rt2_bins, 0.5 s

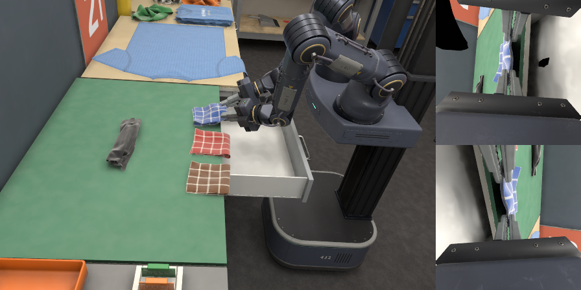R 500 23 777, 87 10 -48, 48 0 87, 4. L 499 106 777, 77 -47 -43, -49 0 -87, 4. Base. Camera 566 1132 1443, -4 -79 -61, -100 -1 7

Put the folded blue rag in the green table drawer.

0 126 126 167 128 189 128 255 127 125 167 128 188 128 255 128 128 128
